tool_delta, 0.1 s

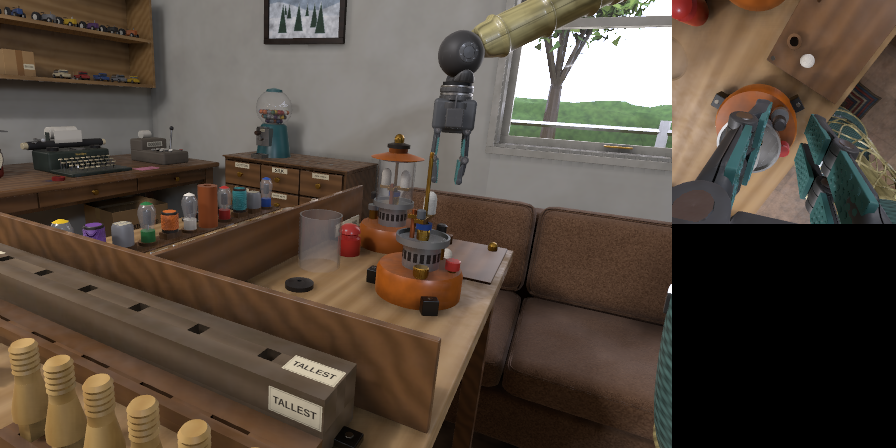R 236 131 909, 0 100 -1, 98 0 -21, 35. Camera 358, 1 27 96, 100 -5 0

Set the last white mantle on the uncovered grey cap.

R540522540500500480503
